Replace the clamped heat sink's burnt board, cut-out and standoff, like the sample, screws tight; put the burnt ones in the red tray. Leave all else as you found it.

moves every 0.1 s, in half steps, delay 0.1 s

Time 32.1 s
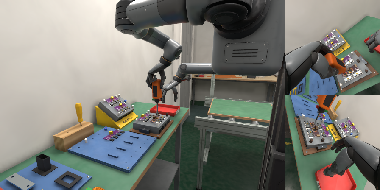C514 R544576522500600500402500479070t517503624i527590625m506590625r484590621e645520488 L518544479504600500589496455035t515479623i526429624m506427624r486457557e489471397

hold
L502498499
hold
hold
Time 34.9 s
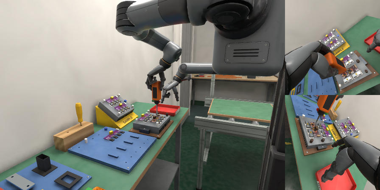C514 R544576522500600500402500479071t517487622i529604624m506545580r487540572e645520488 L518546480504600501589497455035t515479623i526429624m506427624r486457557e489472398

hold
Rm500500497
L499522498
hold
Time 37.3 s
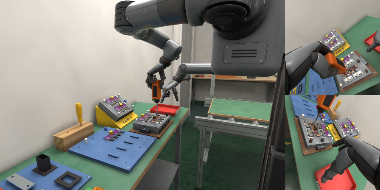C514 R544576522500600500402500479071t517487622i529605624m506544575r487540567e645520488 L518544479504600500589496455035t515479623i526429624m506427624r486457557e489471397

L509502457
L508504460
L507502471
L506504486500498500500
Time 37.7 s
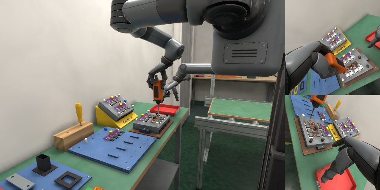C514 R544577522500600500402500479071t517487622i529605624m506544575r487540567e645520488 L519544472504600500589496455035t515479623i526429624m506427624r486457557e486470393

L503506496
L500504500
hold
hold
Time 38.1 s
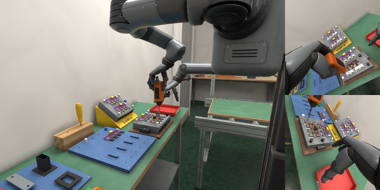C514 R544577522500600500402500479071t517487622i529605624m506544575r487540567e645520488 L520545470504600500589497455035t515479623i526429624m506427624r486457557e486470393

hold
L500502500
L498508501
L498510501
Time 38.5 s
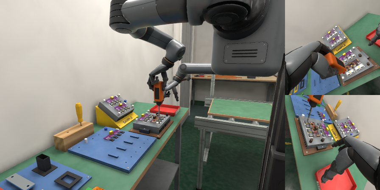C514 R544576522500600500402500479071t517487622i529605624m506544575r487540567e645520488 L520545470504600500589497455035t515479623i526429624m506427624r486457557e486471393

L499510498
L499514498
L498518496
L500520496
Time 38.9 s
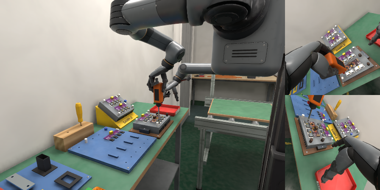C514 R544576522500600500402500479071t517487622i529605624m506544575r487540567e645520488 L520547470504600500589497455035t515479623i526429624m506427624r486457557e486471393

hold
hold
hold
hold
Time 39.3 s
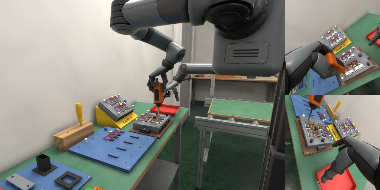C514 R544576522500600500402500479071t517487622i529605624m506544575r487540567e645520488 L520547470504600501589497455035t515479623i526429624m506427624r486457557e486472393

Rt500501500i500499500 L498520496498500501500
R498508501500498500500t500506502i499494502
R497516504t500511502i499489501
R496518505t500514501i499486499 L497520499
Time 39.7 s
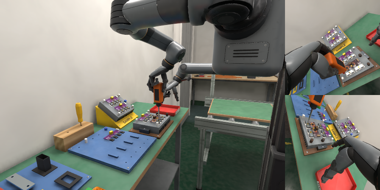C514 R544577522500600500402500478069t517489622i529603624m506544575r487540567e645520488 L520547470503600501589498455035t515479623i526429624m506427624r486457557e486471393

R496518505t500510499i499490498
Rt500509494i499491491 L497520499
Rt500511486i499488485
Rt500511485i499489487
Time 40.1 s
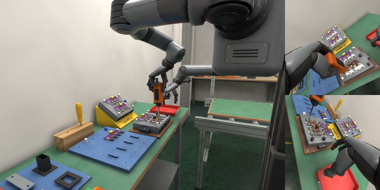C514 R544580522500600500402500478044t517504622i527586622m506544575r487540567e644521488 L520547470503600501589497455035t515479623i526429624m506427624r486457557e486471393

Rt500510490i499490493 L499520498
Rt500510496i499490498
Rt500511499i499495500
Rt500504500i499495500
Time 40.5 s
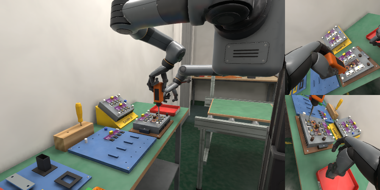C514 R544580522500600500402500478023t517519608i526571609m506544575r487540567e644521488 L520547470503600501589497455035t515479623i526429624m506427624r486457557e486471393

L498520496
Rt500499500i500497500
Rt500501500
Rt500503500 L497520499
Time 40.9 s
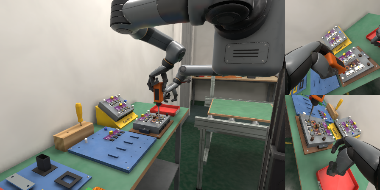C514 R544580522500600500402500478016t517523608i526566609m506544575r487540567e644521488 L520546470503600501589497455035t515479623i526429624m506427624r486457557e486471393

Rt500501499i500498499
Rt501507498i500492497m500500498r500500498
Rt500501500i500499500m500500499r500500499
Ri500503501m500500501 L499518498
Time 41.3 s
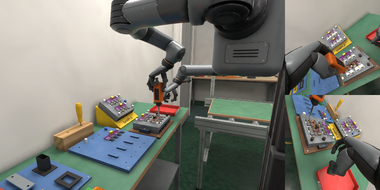C514 R544580522500600500402500478011t517527607i525563608m506544575r487540567e644521488 L520546470503600501589497455035t515479623i526429624m506427624r486457557e486471393

R498502501t499499501m500500501r500500501
hold
hold
hold
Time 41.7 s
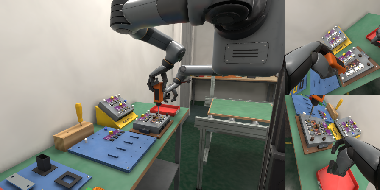C514 R544580522500600500402500478011t517527608i526565609m506544575r487540567e644521488 L520546470503600501589497455035t515479623i526429624m506427624r486457557e486471393

hold
hold
hold
hold
